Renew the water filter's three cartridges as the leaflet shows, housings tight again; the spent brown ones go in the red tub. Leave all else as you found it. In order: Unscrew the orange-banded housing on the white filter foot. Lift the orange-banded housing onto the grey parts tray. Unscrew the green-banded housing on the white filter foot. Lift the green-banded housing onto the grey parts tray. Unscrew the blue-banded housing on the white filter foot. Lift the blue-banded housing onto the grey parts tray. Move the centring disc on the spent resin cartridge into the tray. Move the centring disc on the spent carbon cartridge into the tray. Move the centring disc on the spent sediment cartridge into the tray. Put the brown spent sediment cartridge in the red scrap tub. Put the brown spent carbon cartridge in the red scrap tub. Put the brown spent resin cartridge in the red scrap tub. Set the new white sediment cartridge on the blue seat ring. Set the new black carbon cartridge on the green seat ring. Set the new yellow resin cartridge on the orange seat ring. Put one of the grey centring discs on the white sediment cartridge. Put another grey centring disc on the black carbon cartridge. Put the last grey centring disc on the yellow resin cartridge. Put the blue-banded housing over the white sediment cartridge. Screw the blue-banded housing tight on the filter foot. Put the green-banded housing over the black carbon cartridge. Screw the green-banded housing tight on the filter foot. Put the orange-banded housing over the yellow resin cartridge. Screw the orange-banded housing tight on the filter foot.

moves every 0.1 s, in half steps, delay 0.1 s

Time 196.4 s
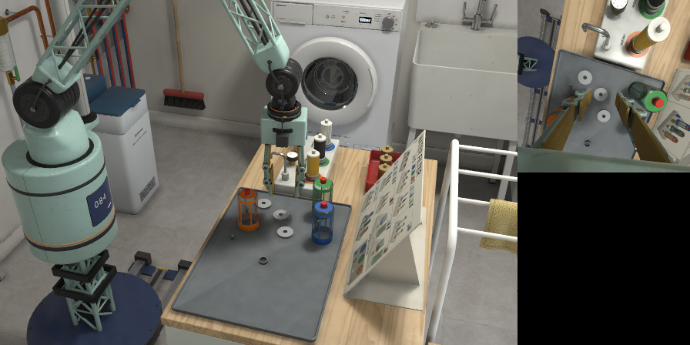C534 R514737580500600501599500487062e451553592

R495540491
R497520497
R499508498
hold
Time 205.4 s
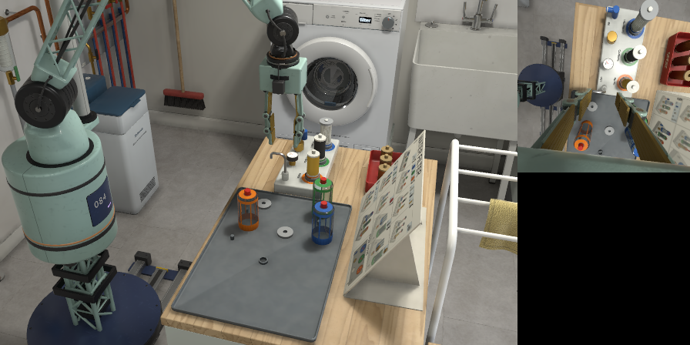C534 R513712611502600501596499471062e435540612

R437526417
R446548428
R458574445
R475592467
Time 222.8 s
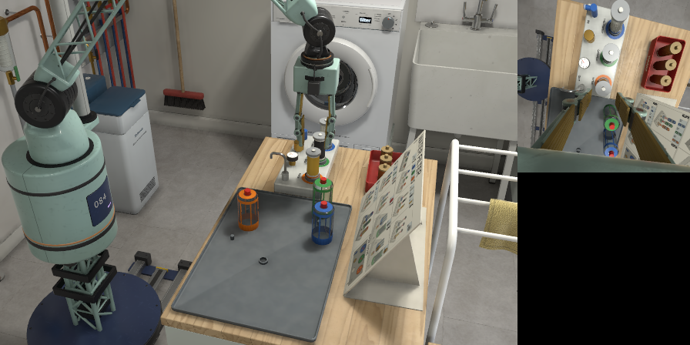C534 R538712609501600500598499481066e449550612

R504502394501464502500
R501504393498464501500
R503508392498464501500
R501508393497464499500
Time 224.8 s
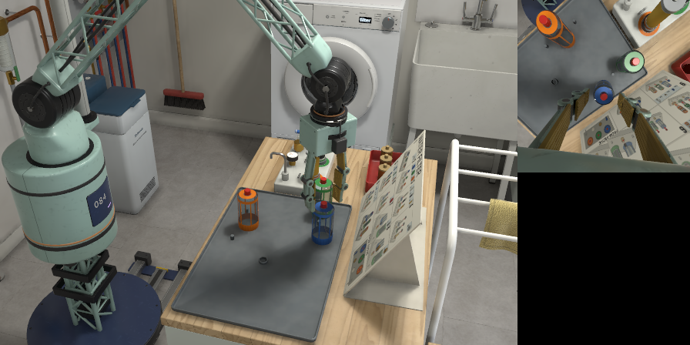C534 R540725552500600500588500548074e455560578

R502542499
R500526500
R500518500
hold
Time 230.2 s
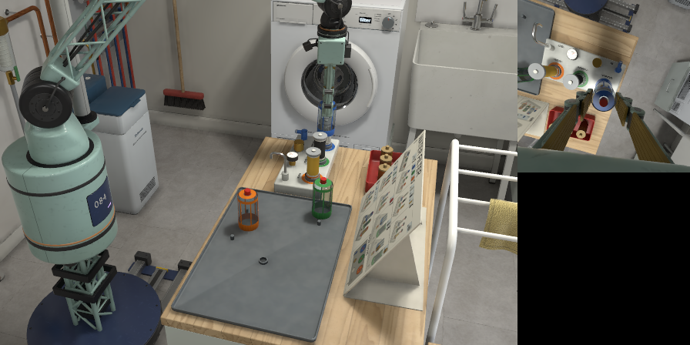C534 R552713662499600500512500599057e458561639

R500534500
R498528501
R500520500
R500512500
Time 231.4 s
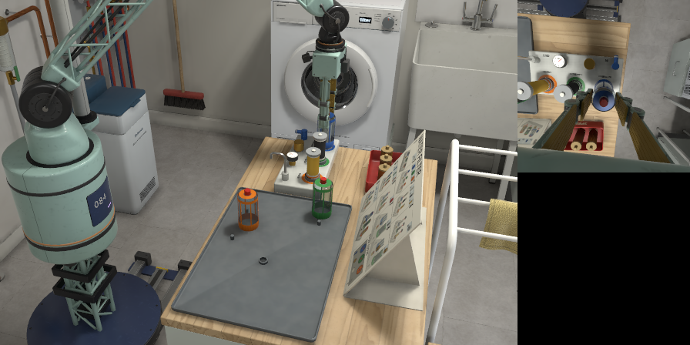C534 R552722662500600500541500591057e462565640

R500502500502588499500
R500502500502586499500
R500502500502584499500
R500502500502586499500
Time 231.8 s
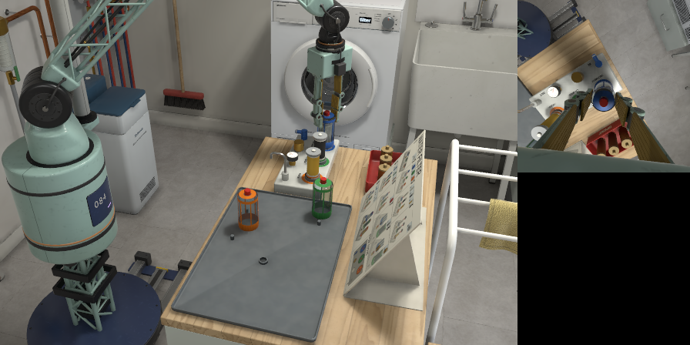C534 R552722662500600499587500550057e462565640

R500502500502586499500
R500502500502586499500
R500502500502586499500
R500502500502586499500
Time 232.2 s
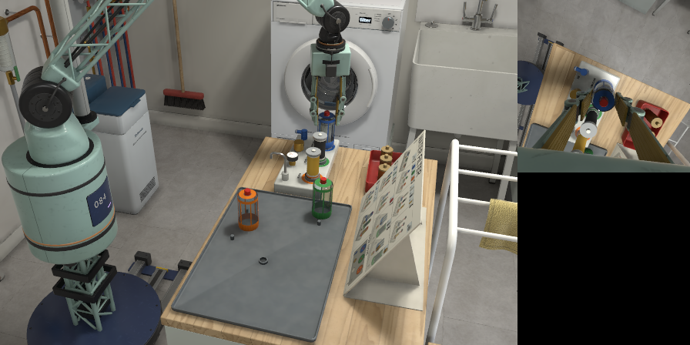C534 R552722662500600499600500490057e462565640

R500502500502586499500
R500502500502586499500
R500502500500586500500
R500502500500586500500
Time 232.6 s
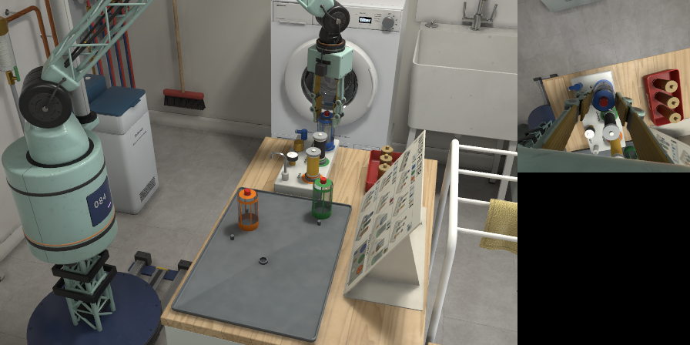C534 R552722662500600500575500434057e462565640

R500502500500586500500
R500502500500586500500
R500502500500586500500
R498502501500584500500
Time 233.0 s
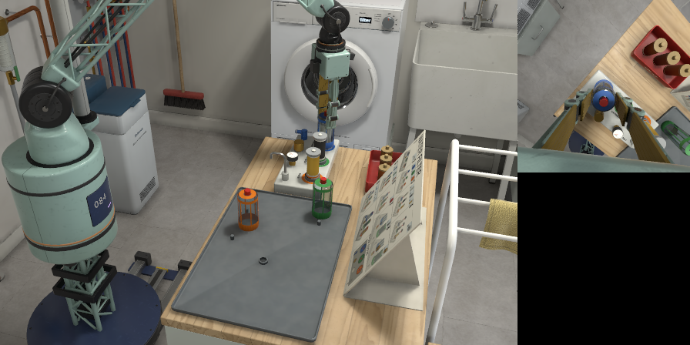C534 R552722662500600500523500403057e462565640

R498502501502584499500
R498502501502586499500
R500502500502586499500
R500502500502586499500
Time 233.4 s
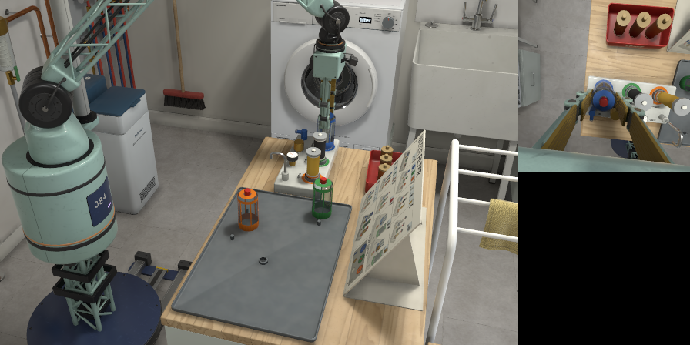C534 R552723662500600500462500407057e462565640

R500502500502586499500
R500502500502586499500
R500502500502586499500
R500502500502586499500
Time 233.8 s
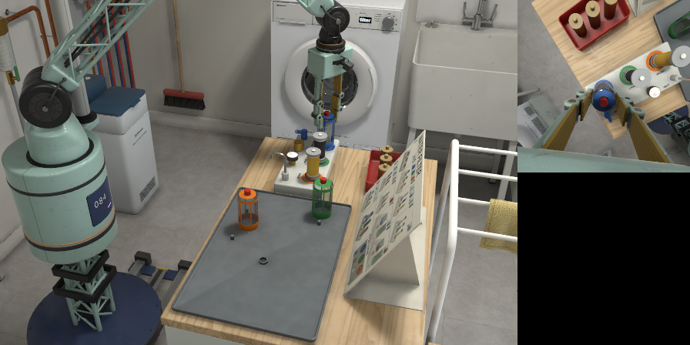C534 R552723662500600499415500447057e462565640

R500502500502584499500
R500502500502586499500
R500502500502586499500
R500502500502586499500
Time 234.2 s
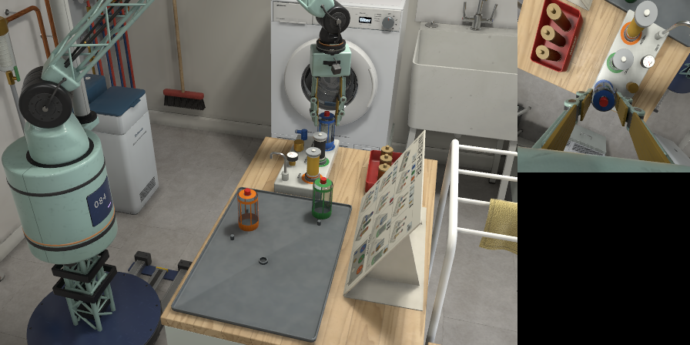C534 R552723662500600500400500506057e462565640

R500502500502584499500
R500502500502586499500
R500502500502584499500
R500502500500568500500
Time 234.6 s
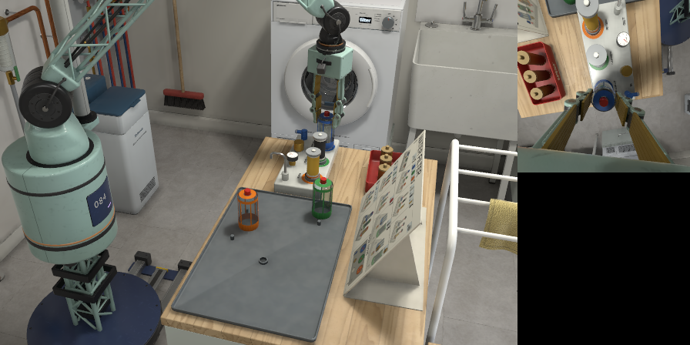C534 R552723662500600500422500563057e462565640

R500502500500550500500
R500502500500526500500
R500502500500510500500
hold
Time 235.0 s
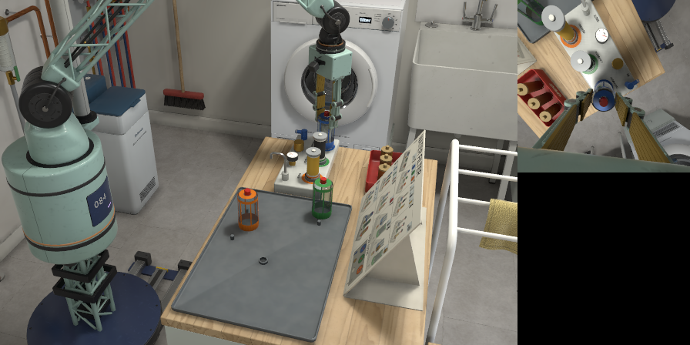C534 R552723662500600500445500583057e462565640

hold
R500500500500500500500
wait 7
R500500500500500500511
R500502500500498500500
R500502500500494500500
R500502500500480500500
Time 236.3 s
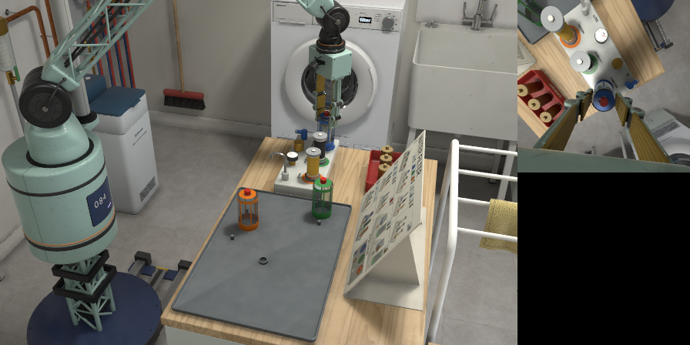C534 R552723662500600500445500584058e462565640

R500498500500464500500
R500498500500444500500
R500498500499428498500
R500500500500418500500
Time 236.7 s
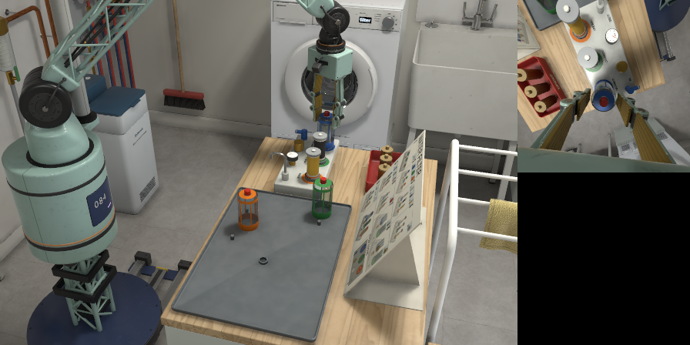C534 R552723662500600500426500568068e462565640

R498500501500418500500
R500500500500418500500
R500500500500418500500
R502500499500418500500
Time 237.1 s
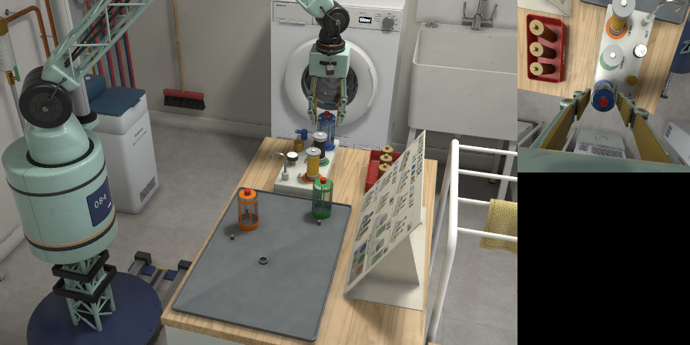C534 R552723662500600500401500515068e462565640

R500502500500418500500
R498500501500418500500
R500498500500418500500
R502500499500418500500
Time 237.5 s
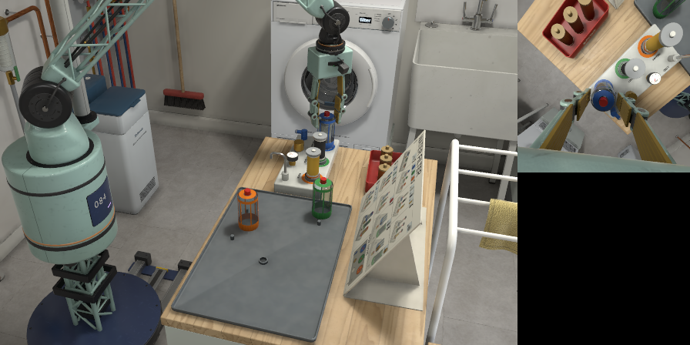C534 R552723662500600500410500457068e462565640

R500500500500418500500
R500500500499418498500
R500500500499418498500
R500500500500418500500
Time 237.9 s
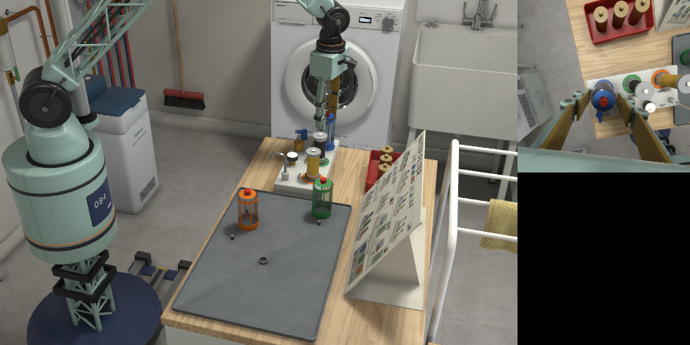C534 R552723662500600500449500414068e462565640

R500500500498418501500
R500500500498418501500
R498500501500418500500
R500500500500420500500
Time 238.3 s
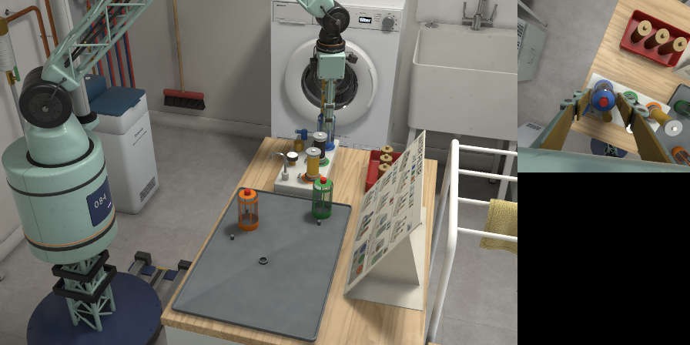C534 R552723662500600500507500400068e462565640

R500500500500420500500
R501500502500418500500
R500500500500418500500
R500500500500418500500
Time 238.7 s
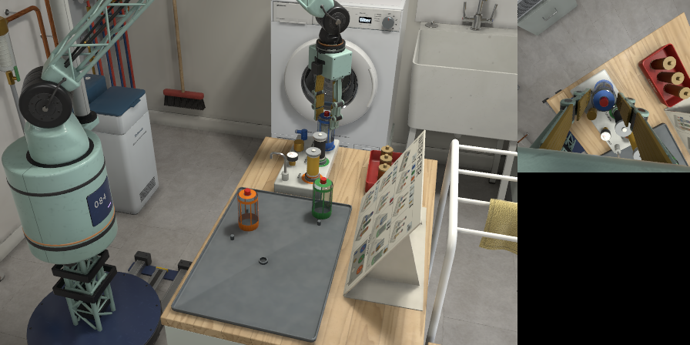C534 R552723662500600500561500421068e462565640

R500500500499418498500
R500500500499418498500
R500500500500418500500
R500500500500418500500
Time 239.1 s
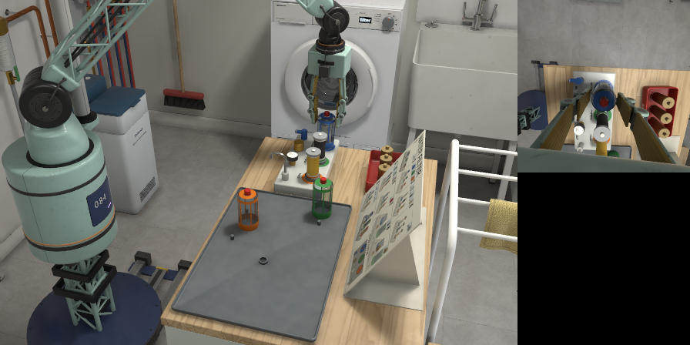C534 R552723662500600500595500469068e462565640

R500502500500422500500
R500500500500434500500
R502498499500452500480
R500500500500474500500
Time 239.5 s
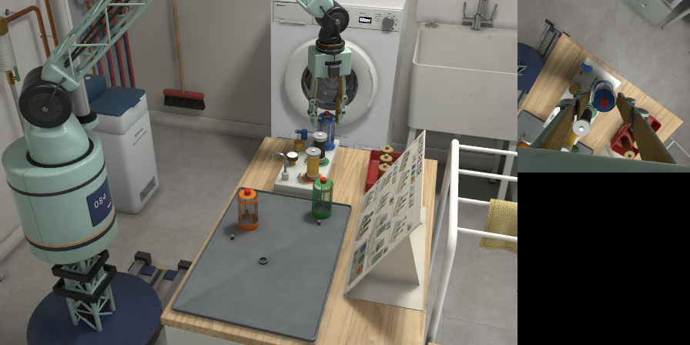C534 R552723662500600500597500524068e462565640

hold
R500500500500516500500
R500500500500536500500
R500500500500558500500
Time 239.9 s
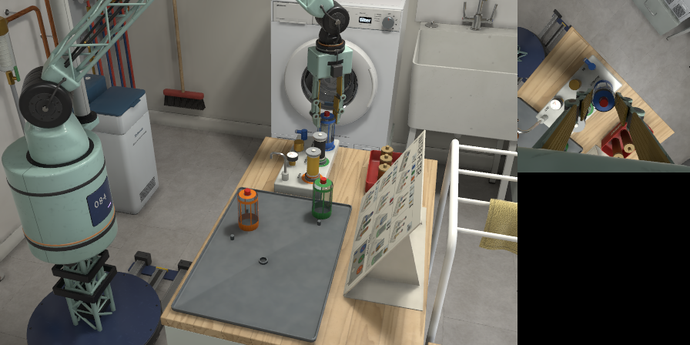C534 R552723662500600500595500531056e462565640

R500500500500574500500
R500500500500582500500
R500500500500582500500
R500500500500582500500
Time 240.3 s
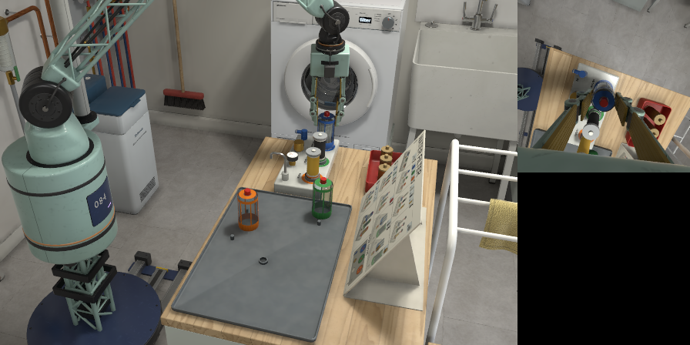C534 R552723662500600500599500483056e462565640

R500500500500582500500
R499500498500582500500
R499500498500582500500
R498500501500584500500
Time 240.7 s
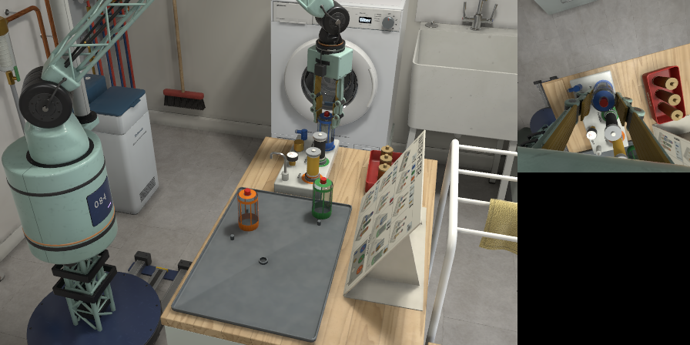C534 R552723662500600500572500431056e462565640

R498500501502582499500
R498500501502582499500
R498500501503582501500
R498500501503582501500
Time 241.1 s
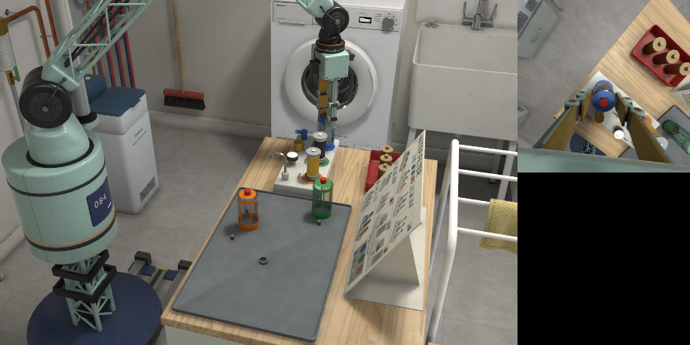C534 R552723662501600499521499402056e462565641

R498500501503582501500
R498500501503584501500
R498500501503584501500
R498500501502582499500
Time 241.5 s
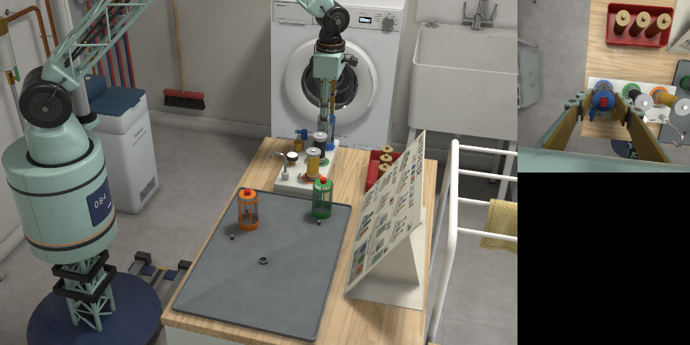C534 R552723662500600499462499408056e462565641

R498500501502582499500
R498500501502582499500
R498500501502582499500
R498500501502582499500
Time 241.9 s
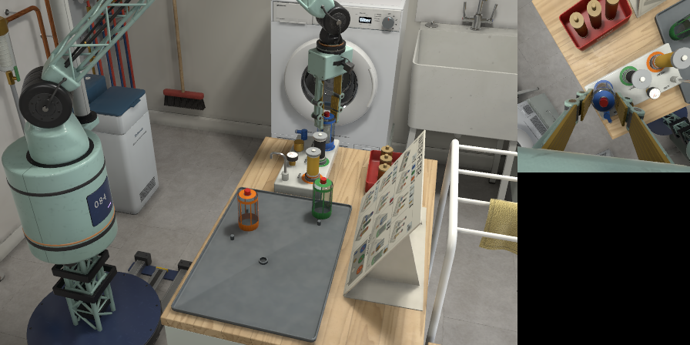C534 R552723662500600499416499445056e462565640

R499500503502582499500
R499500503502582499500
R499500503501584497500
R501500502501582497500
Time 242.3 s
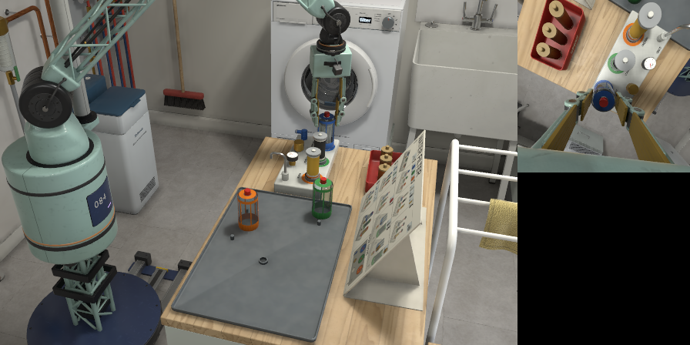C534 R552723662499600500400499502056e463565640

R501500502501582497500
R501500502501582497500
R501500502501580497500
R501500502500566500500
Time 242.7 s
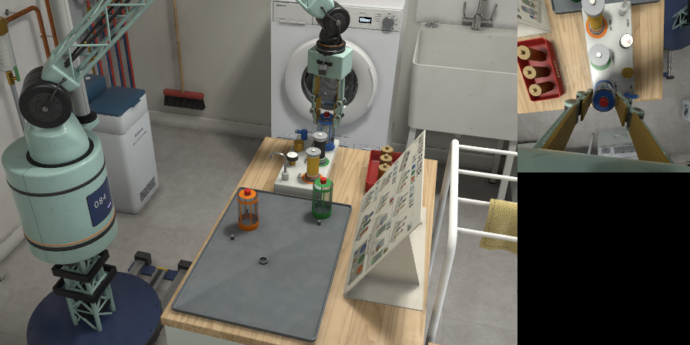C534 R552723662500600500418500558056e462565640

R501500502500548500500
R501500502500526500500
hold
hold
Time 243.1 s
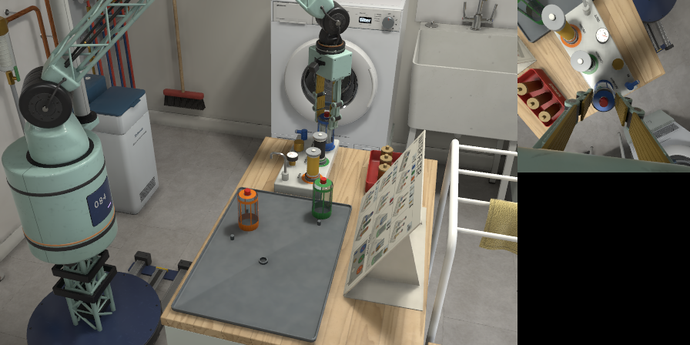C534 R552723662500600500444500583056e462565640

R501500502499498498512
R501500502499494498500
R501500502500482500500
R500500500500466500500
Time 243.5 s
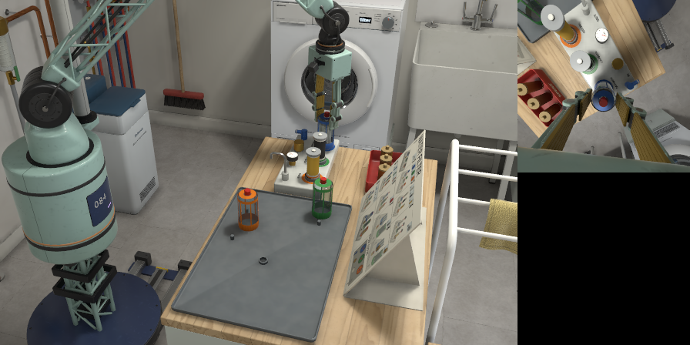C534 R552723662500600500444500583068e462565640

R500500500500444500500
R500500500500426500500
R502500499500418500500
R500500500500418500500
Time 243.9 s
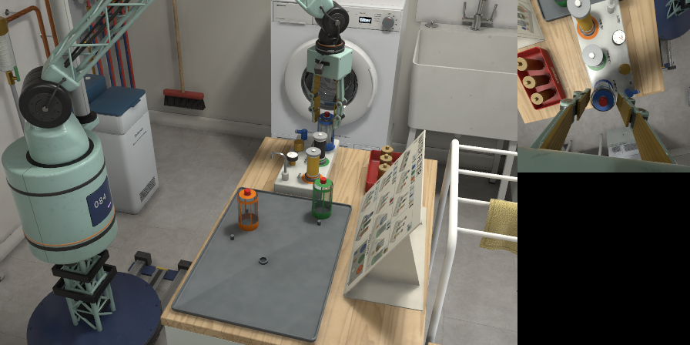C534 R552723662500600500418500557068e462565640

R500500500500418500500
R500500500500418500500
R500500500500418500500
R500500500500418500500
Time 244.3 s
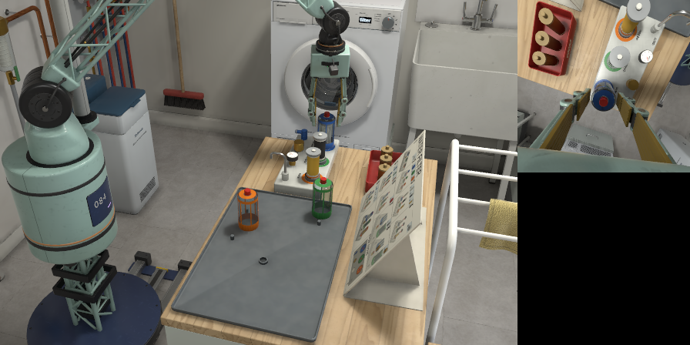C534 R552723662500600500400500500068e462565640

R500500500500418500500
R500500500500418500500
R500500500500418500500
R500500500499418498500
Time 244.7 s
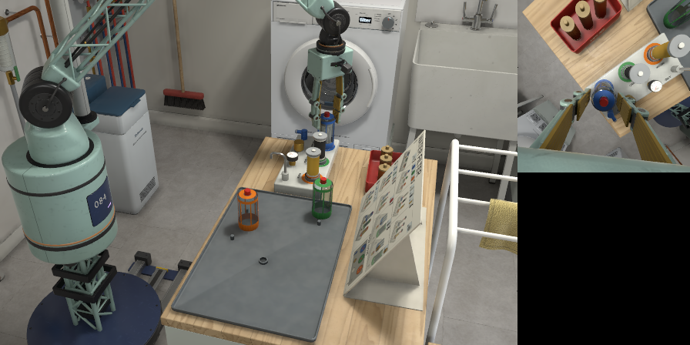C534 R552723662500600500417500444068e462565640

R500502500499418498500
R500498500500418500500
R500498500498420501500
R500500500498418501500
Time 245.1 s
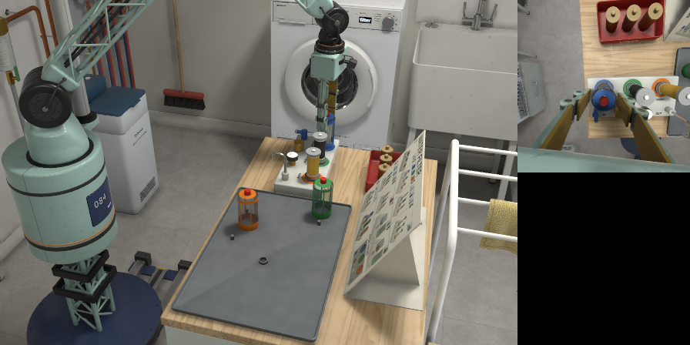C534 R552723662500600500463500407068e462565640

R498500501500418500500
R502500499500418500500
R500500500500418500500
R500500500500418500500
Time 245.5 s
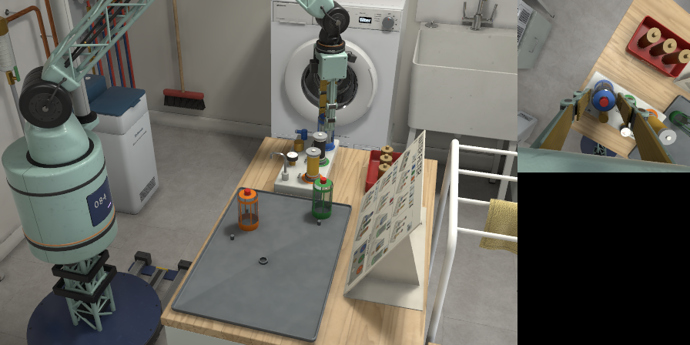C534 R552723662500600500521500402068e462565640

R500502500500418500500
R500500500500420500500
R500500500500418500500
R500500500499418498500
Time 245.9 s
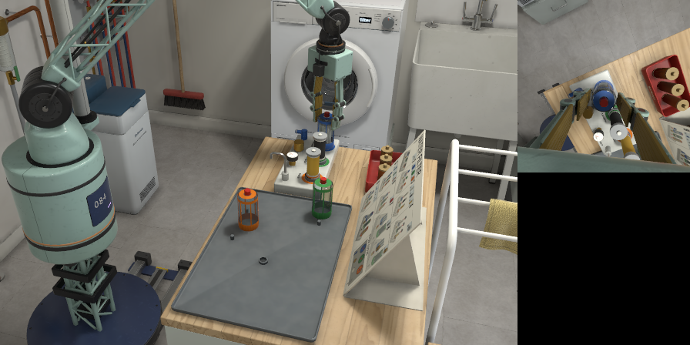C534 R552723662500600500572500431068e462565640

R500500500499418498500
R500500500500418500500
R500498500500418500500
R500500500500422500500
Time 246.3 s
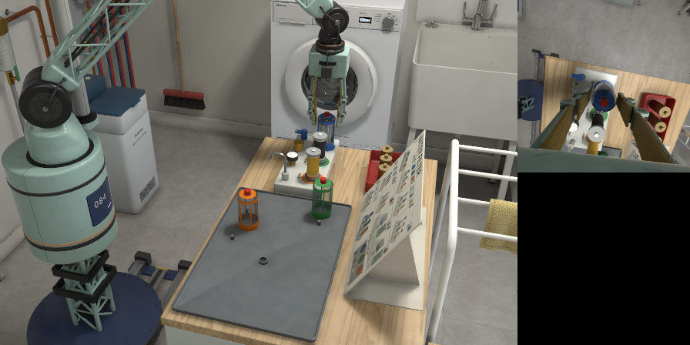C534 R552723662500600500599500484068e462565640

R500500500500436500500
R502500499500452500480
R500502500500474500500
hold
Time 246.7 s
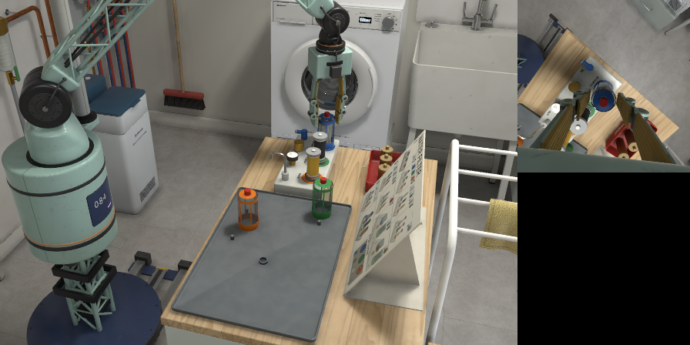C534 R552723662500600500595500530068e462565640

R500500500500514500500
R500500500500534500500
R500500500500558500500
R500500500500574500500
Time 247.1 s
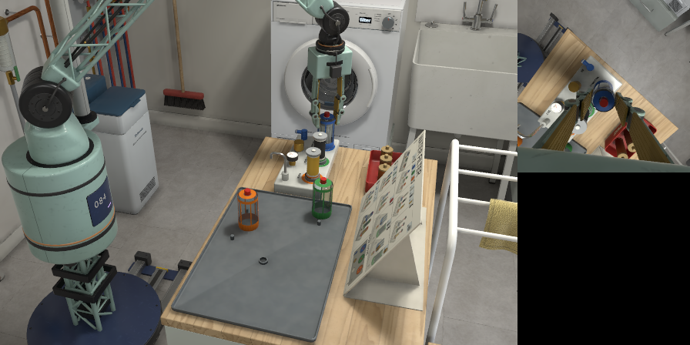C534 R552723662500600500597500524057e462565640

R500500500500582500500
R500500500500584500500
R499500498500582500500
R499500498500582500500
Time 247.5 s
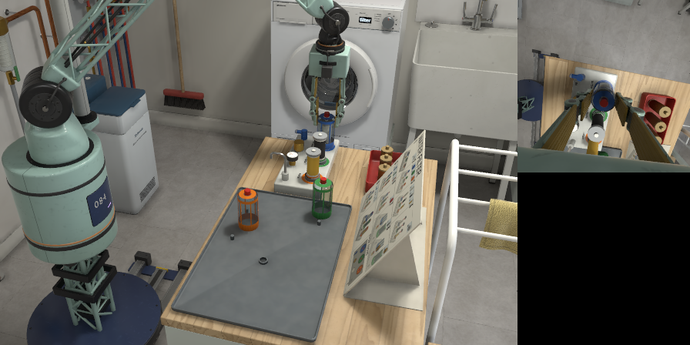C534 R552723662500600500595500469057e462565640

R499500498500582500500
R498500501500584500500
R498500501500582500500
R497500499502582499500
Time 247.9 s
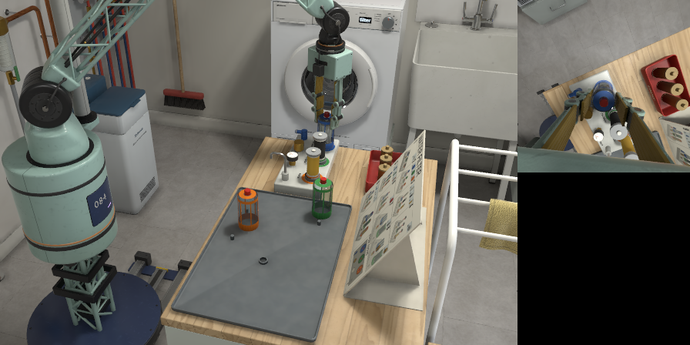C534 R552723662500600499561499421057e462565641

R497500499502582499500
R497500499503582501500
R498500501501582502500
R498500501501584502500
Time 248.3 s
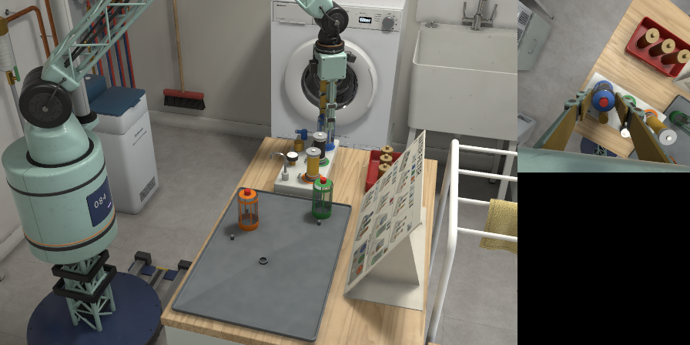C534 R552723662501600500506499400057e462565641

R498500501503584501500
R498500501503582501500
R498500501503582501500
R498500501503582501500
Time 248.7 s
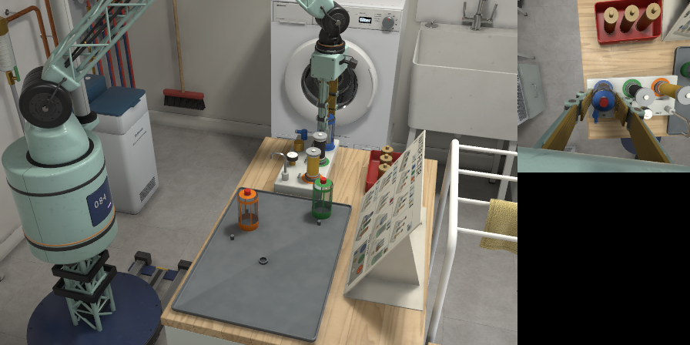C534 R552724662500600499448499414057e462565641

R498500501502582499500
R498500501502582499500
R499500503502582499500
R499500503502582499500
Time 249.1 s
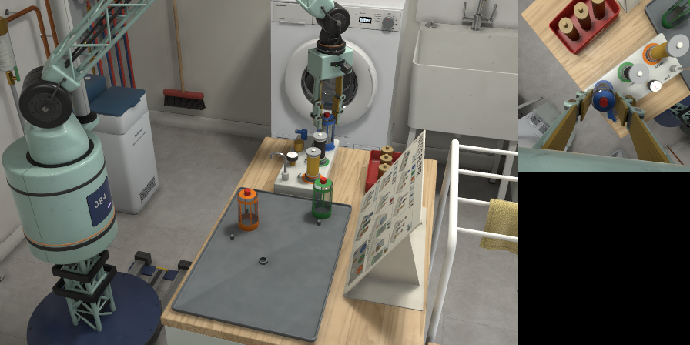C534 R552724662500600499409499458057e463566641

R499500503502582499500
R499500503502582499500
R499500503501582497500
R499500503501582497500
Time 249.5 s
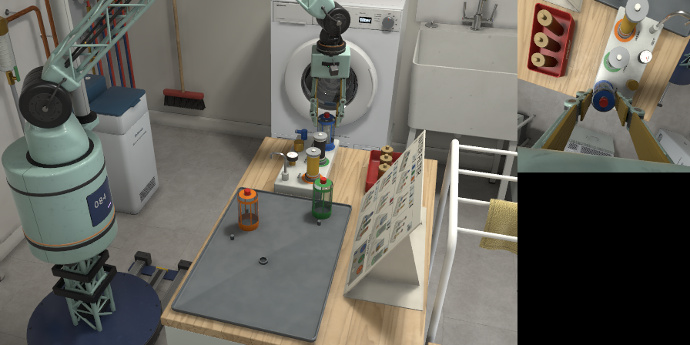C534 R552724662499600499401499516056e463566641

R501500502501582497500
R501500502501580497500
R501500502501566497500
R501500502501548497500
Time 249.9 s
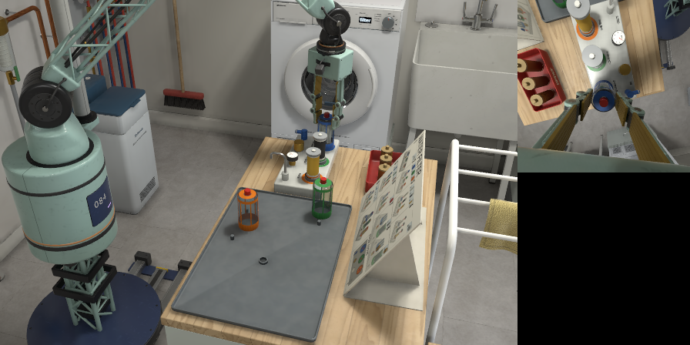C534 R552724662499600500427500569057e463566640

R501500502501526497500
hold
hold
R501500502500498500511
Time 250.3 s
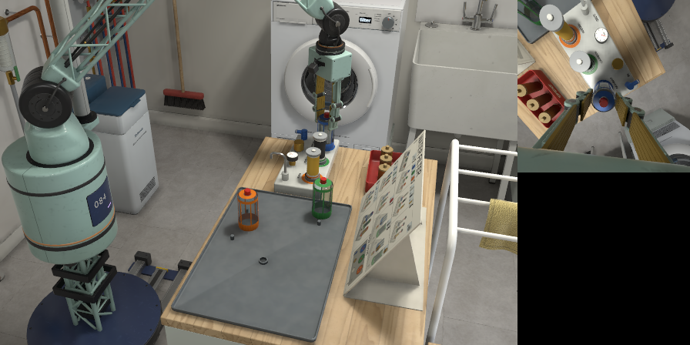C534 R552724662500600501445500584056e462565640

R501500502500494500500
R501500502499480498500
R501500502499464498500
R500500500500444500500
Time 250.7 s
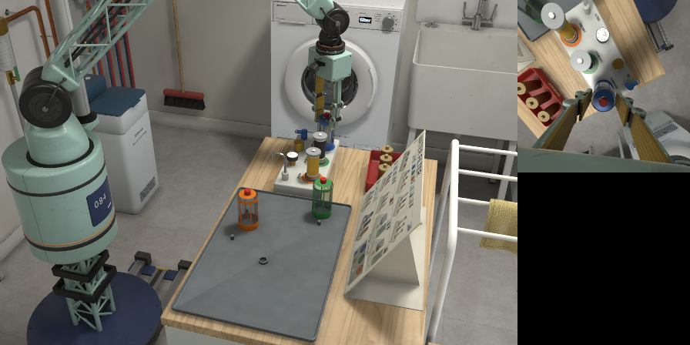C534 R552724662500600500440500580067e462565640

R500500500500426500500
R500500500500418500500
R500500500500418500500
R502500499500418500500
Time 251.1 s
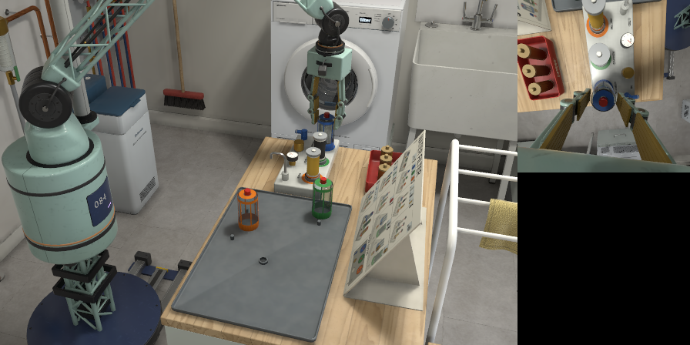C534 R552724662500600500410500544068e462565640

R502500499500418500500
R500500500500418500500
R500500500500418500500
R500500500499418498500
